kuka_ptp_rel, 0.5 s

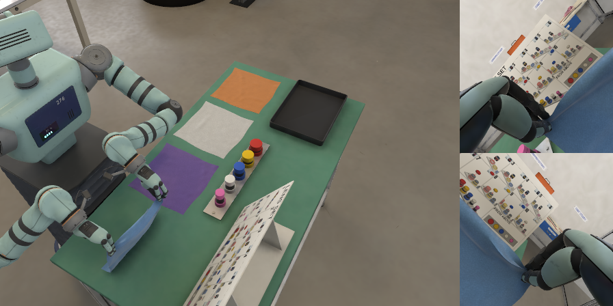R joints 31 44 -18 133 52 -110 83, 491 -224 176, 32 -2 -95, 94 -5 32, 0, tips 13 28 105, 17 39 104, 4 38 105. L joints 64 22 -55 112 52 -125 115, 504 -19 175, 33 -1 -94, -94 4 -33, 0, tips 12 -25 104, 18 -35 103, 3 -36 104. Torso joints 255. Base. Camera 996 -443 1103, -33 56 -76, 86 50 0

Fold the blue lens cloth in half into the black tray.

R: PTP_REL {A1 8.27, A2 -4.27, A3 -4.13, A4 2.64, A5 -7.19, A6 -3.59, A7 2.64}
L: PTP_REL {A1 0.17, A2 7.08, A3 3.46, A4 10.13, A5 -4.21, A6 -2.59, A7 -0.66}
